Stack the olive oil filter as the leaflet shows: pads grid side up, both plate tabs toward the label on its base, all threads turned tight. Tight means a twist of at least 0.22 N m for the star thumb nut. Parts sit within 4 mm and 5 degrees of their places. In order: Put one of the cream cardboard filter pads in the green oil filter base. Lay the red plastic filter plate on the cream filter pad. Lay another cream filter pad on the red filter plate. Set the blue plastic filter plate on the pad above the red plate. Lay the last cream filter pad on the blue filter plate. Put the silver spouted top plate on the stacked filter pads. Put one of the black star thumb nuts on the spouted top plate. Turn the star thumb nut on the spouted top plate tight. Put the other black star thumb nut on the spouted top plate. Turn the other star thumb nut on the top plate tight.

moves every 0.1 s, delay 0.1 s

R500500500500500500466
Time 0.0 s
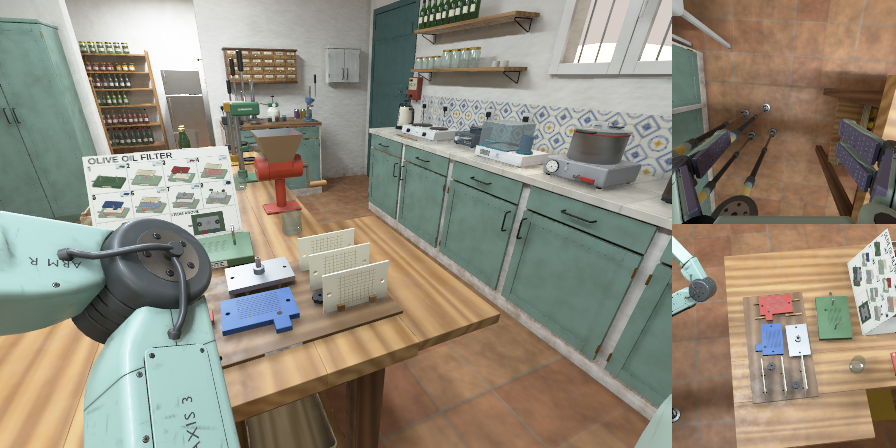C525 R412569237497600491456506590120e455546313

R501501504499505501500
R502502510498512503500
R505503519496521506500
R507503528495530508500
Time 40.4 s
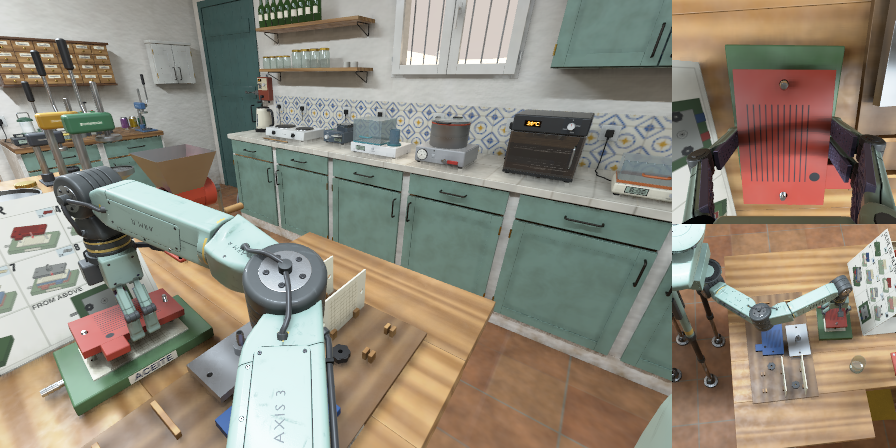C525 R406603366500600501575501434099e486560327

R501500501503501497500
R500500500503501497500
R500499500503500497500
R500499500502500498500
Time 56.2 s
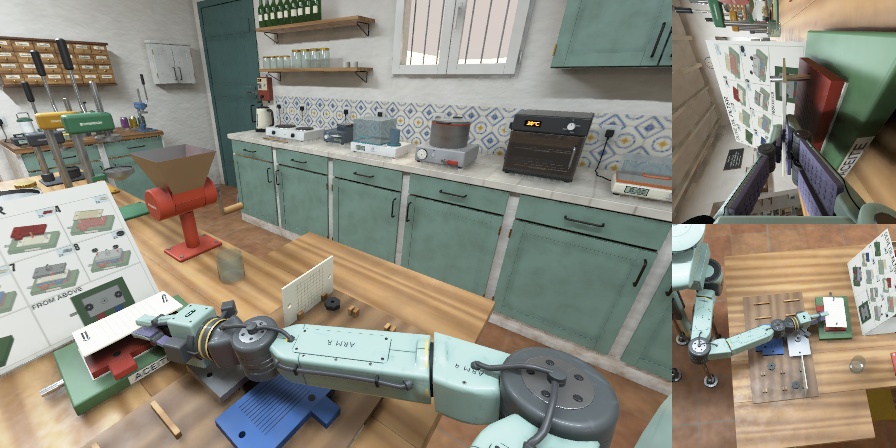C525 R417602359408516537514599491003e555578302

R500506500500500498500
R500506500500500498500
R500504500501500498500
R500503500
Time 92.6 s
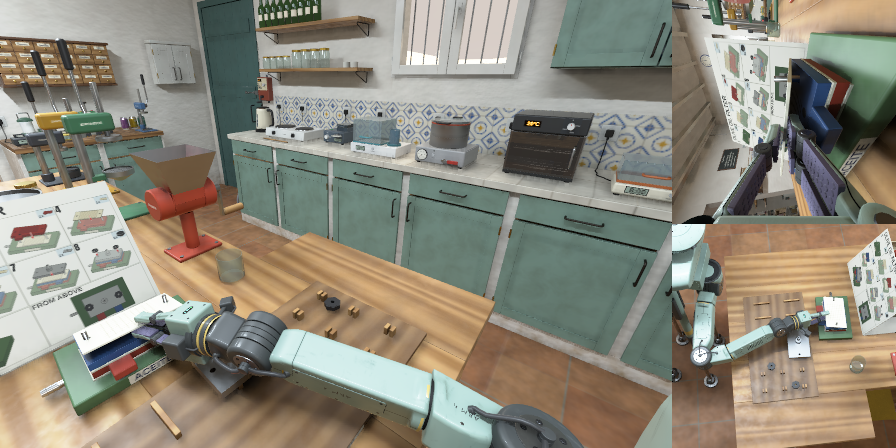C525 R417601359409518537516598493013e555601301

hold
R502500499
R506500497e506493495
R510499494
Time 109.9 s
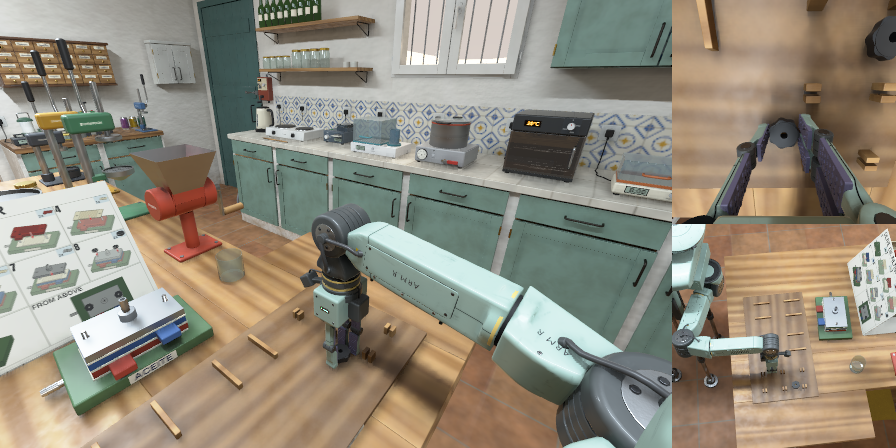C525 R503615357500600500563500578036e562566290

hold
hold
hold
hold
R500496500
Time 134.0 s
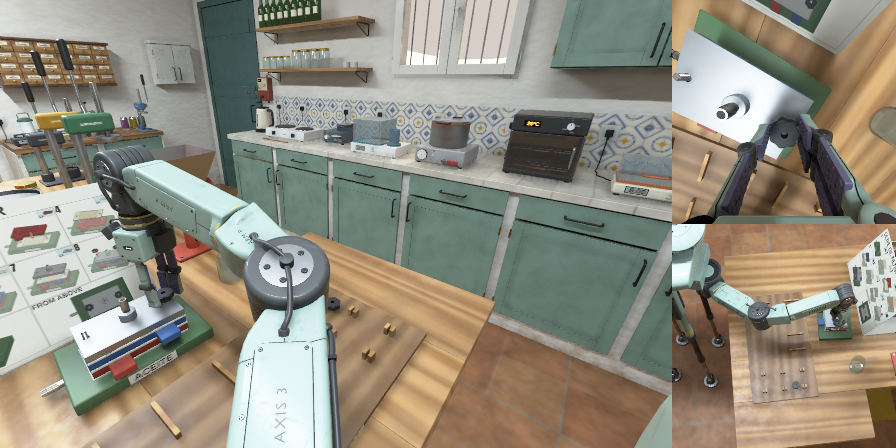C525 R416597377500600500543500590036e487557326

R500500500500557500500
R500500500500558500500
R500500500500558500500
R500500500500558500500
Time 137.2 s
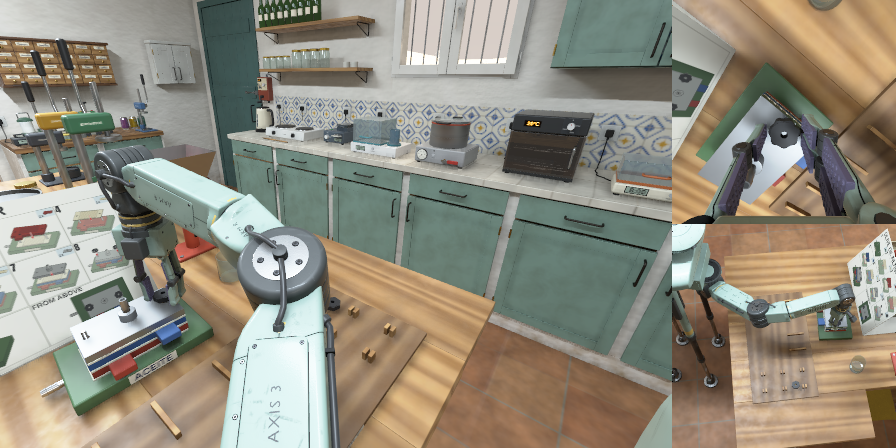C525 R416597377500600500598500518044e487555325

R500500500500441500500
R500500500500441500500
R500500500500441500500
R500501500500441500500
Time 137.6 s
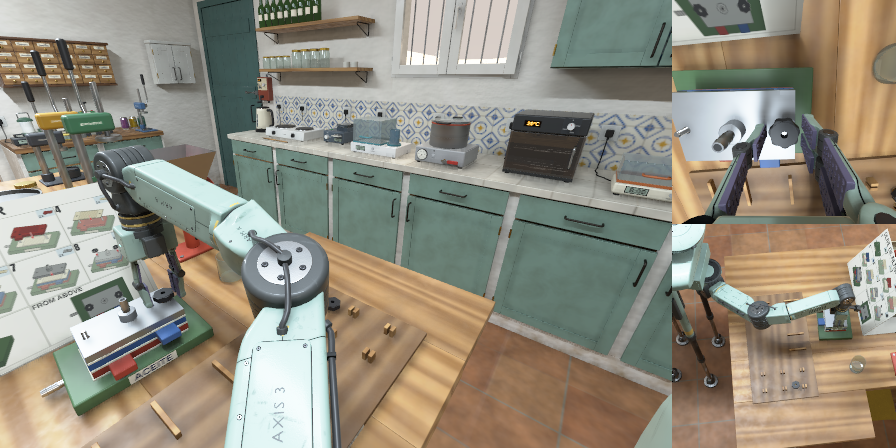C525 R416597377500600500553500585044e487557326

R500500500500441500500
R500500500500442500500
R500500500500441500500
R500500500500442500500
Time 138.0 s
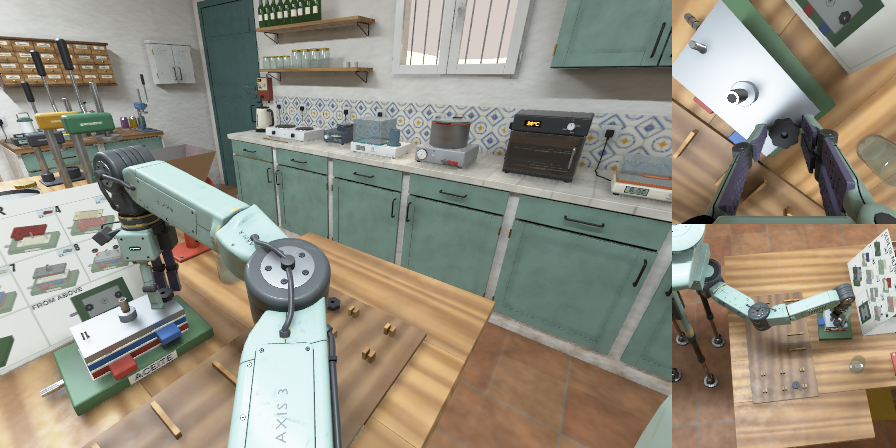C525 R416597377500600500472500596044e487559326

R500500500500443500500
R500500500500442500500
R500500501500442500500
R500500501500441500500
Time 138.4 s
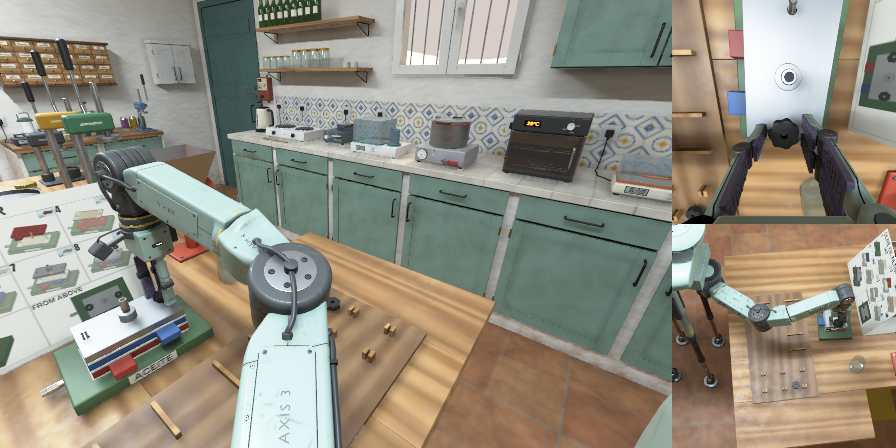C525 R416597377500600500411500545044e487561327

R500500500500441500500
R500500500500442500500
R500500500500448500500
R500500500500459500500
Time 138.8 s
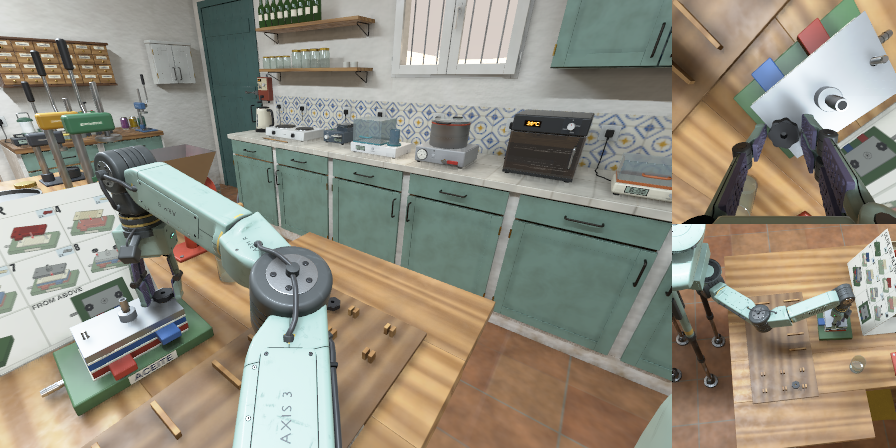C525 R416597377500600500407500464044e487562327

R500500500500474500500
R500500500500488500500
hold
hold
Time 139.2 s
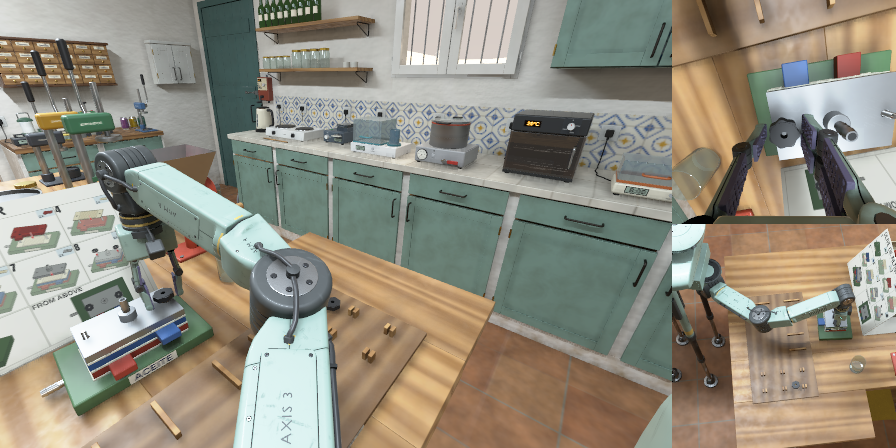C525 R416597377500600500422500437044e487562327

R500500500500500500486
hold
hold
hold
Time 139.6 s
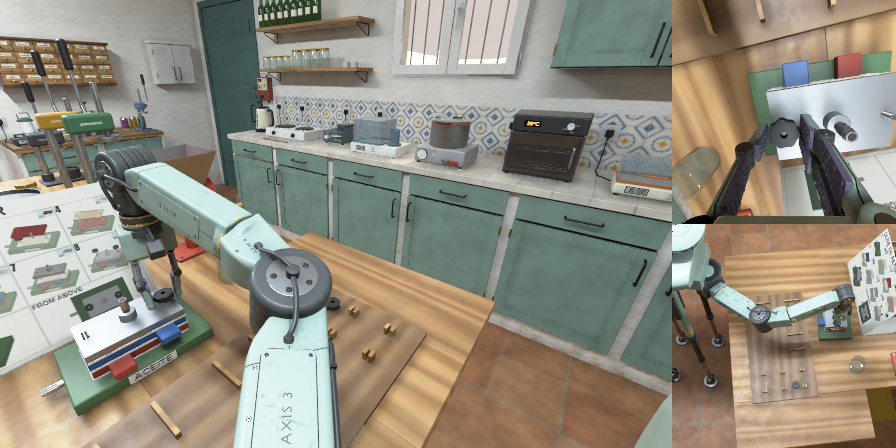C525 R416597377500600500422500437036e487562327

hold
R500500500500500500493
R500500500500507500504
R500500500500518500500
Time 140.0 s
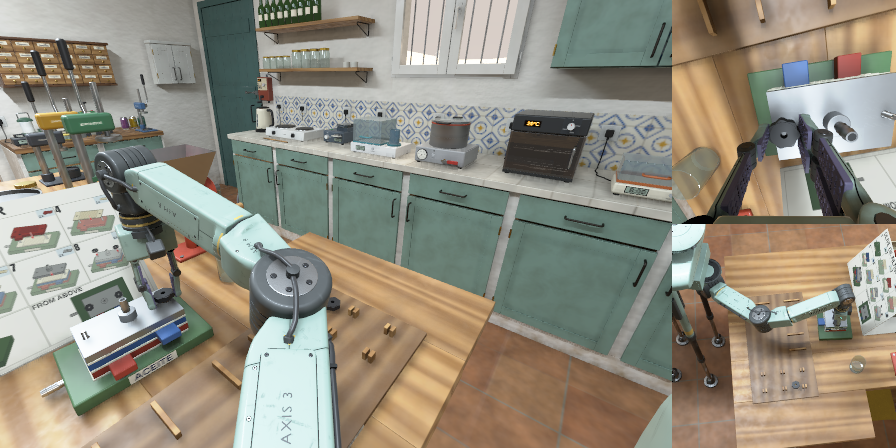C525 R416597377500600500422500437036e487562327

R500500500500532500500
R500500500500546499500
R500500500500555499500
R500500500500558500500
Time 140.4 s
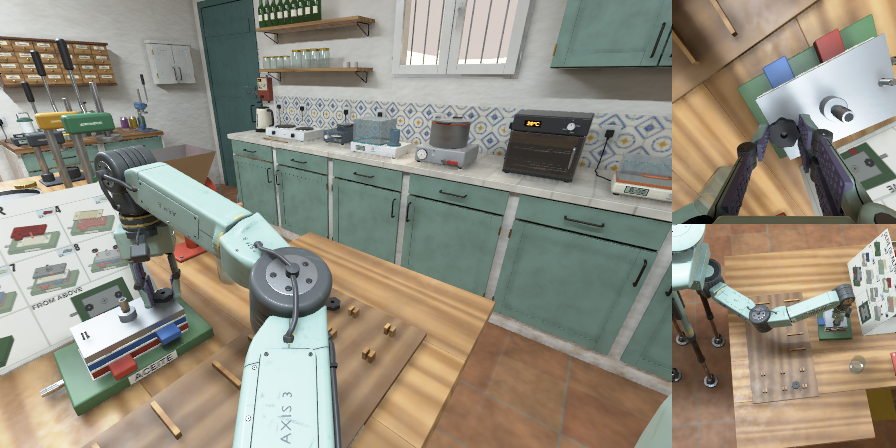C525 R416597377500600500401500483036e487561327

R500500500500559500500
R500500500500559499500
R500500499500558499500
R500500499500559500500
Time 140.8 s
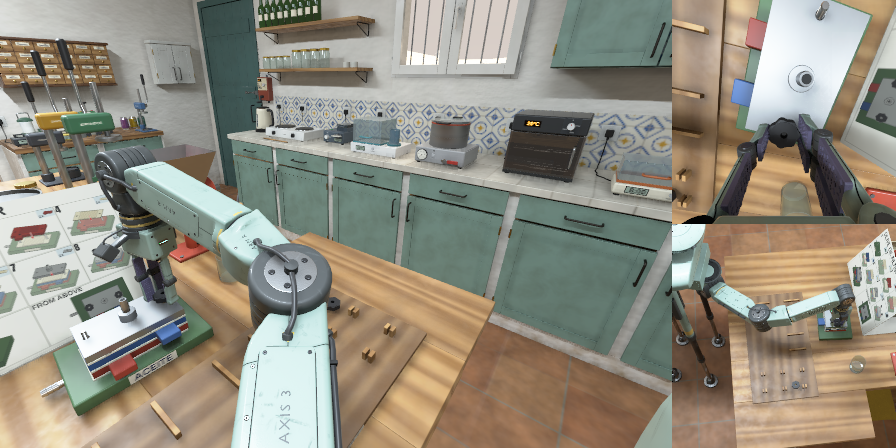C525 R416597377500600500421500561036e487560327

R500500499500559500500
R500500499500558500500
R500500499500559500500
R500500499500559500500e499498500
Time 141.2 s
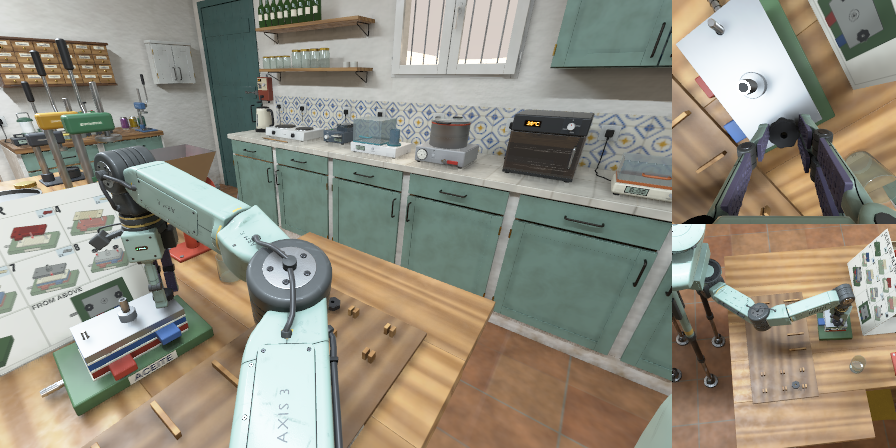C525 R416597377500600500492500600036e487558326

R500500500499549500500
R500500500499535500500
R500500500500525500500
R499500499500520500500
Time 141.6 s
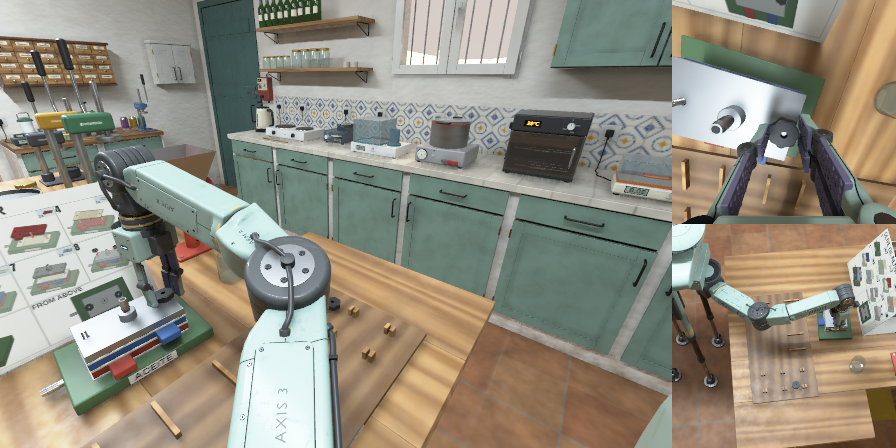C525 R416597377500600500552500586036e487557326

R499500500500519500500
R500500500500519500500
R500500500500528500500
R499500500500543500500
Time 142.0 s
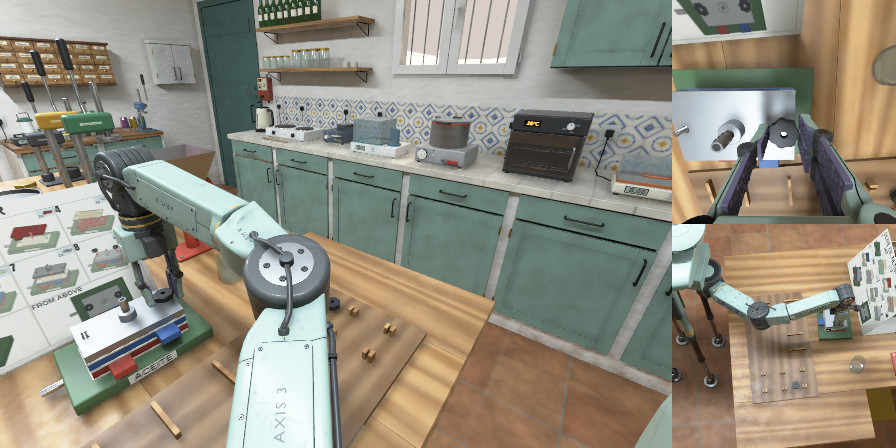C525 R416597377500600500573500568036e487556325

R499500500500554500500
R499500500500558500500
R499500500500558500500
R499500500500559500500
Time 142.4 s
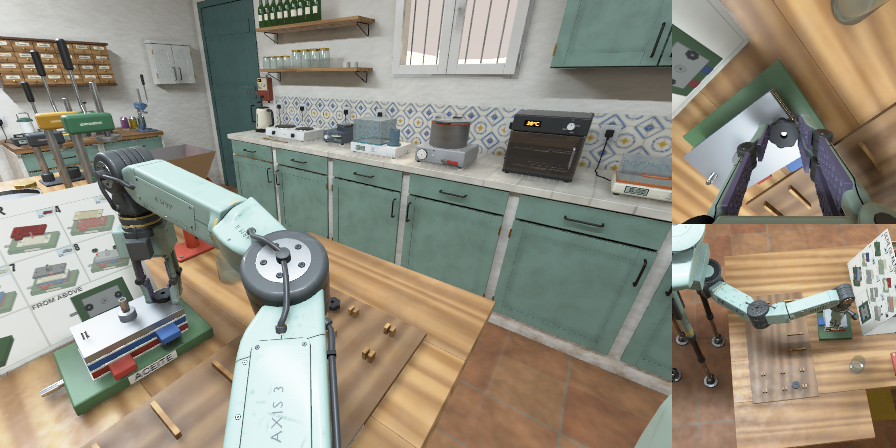C525 R416597377500600500600500499036e487554325

R499500500500558500500
R499500500500558500500
R500500500500558500500
R500500500500559500500
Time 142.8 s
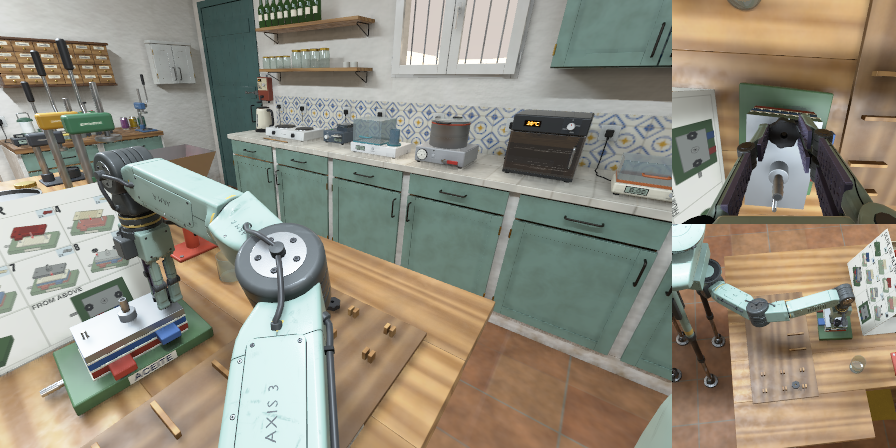C525 R416597377500600500567500426036e487551323

R500500500500552500500
R500500500500542500500
R500500500500527500500
R500500500500512500500
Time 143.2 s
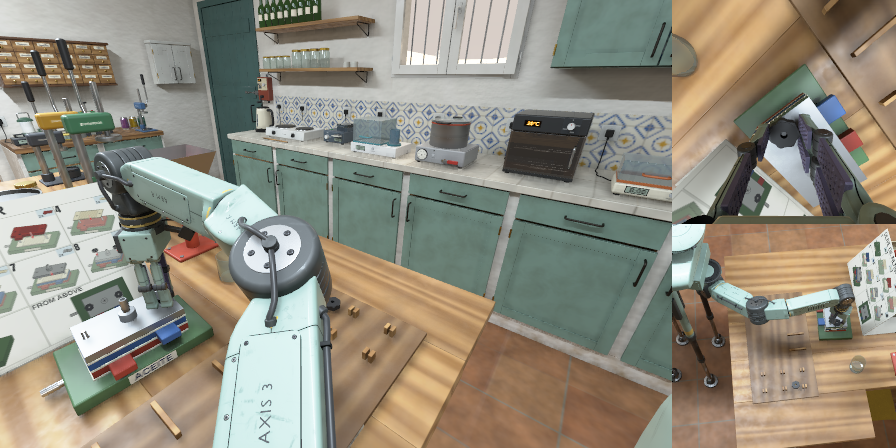C525 R416597377500600500506500400036e487549322

hold
hold
R500500500500500500510
R500500500500500500508
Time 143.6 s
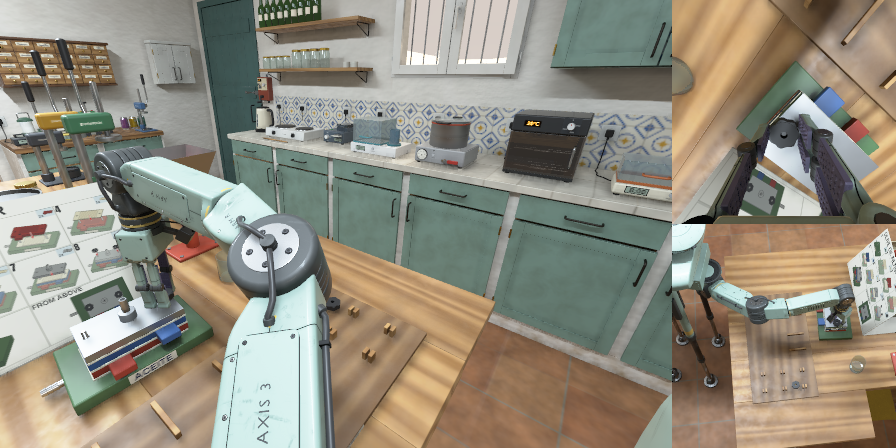C525 R416597377500600500501500400036e487549322

hold
hold
R500500500500498500500
R500500500500489500500
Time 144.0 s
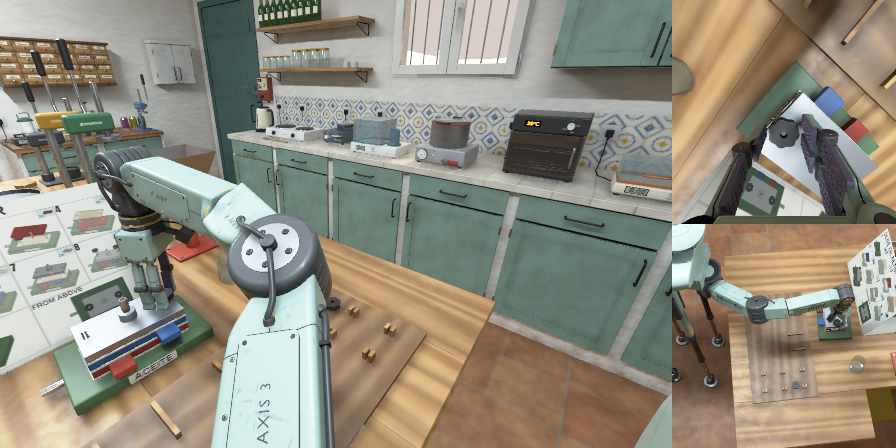C525 R416597377500600500501500400044e487549322

R500500500500476500500
R500500500500460500500
R500500500500449500500
R500501500500443500500
